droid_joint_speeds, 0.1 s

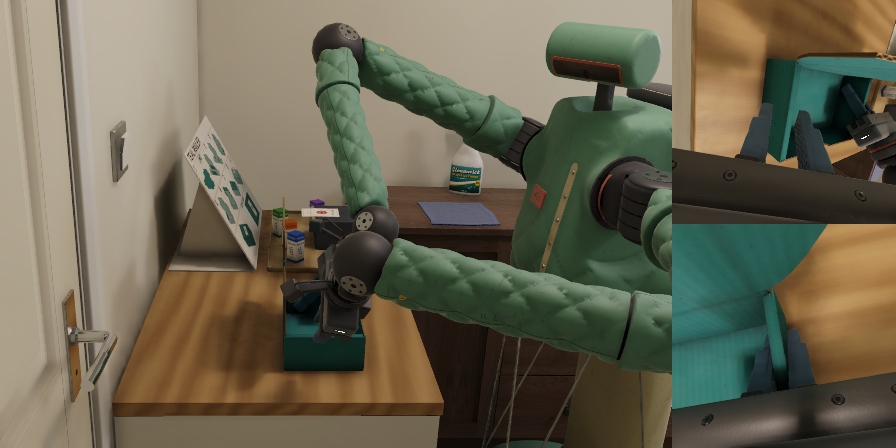R joints 118 10 -125 115 -117 71 -56, 730 85 26, 65 -13 -75, -20 -98 0, 9. L joints 89 68 -85 105 118 -66 20, 757 339 105, 10 -62 -78, -23 -78 59, 24. Torso joints 542. Camera 1033 1337 647, -27 -90 -33, -96 27 4

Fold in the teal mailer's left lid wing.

[0.00, 0.00, 0.00, 0.00, 0.00, 0.00, 0.00, 0.94, -0.21, -0.06, 0.15, -0.37, 0.74, -0.23, -0.40, 0.78, 0.000]
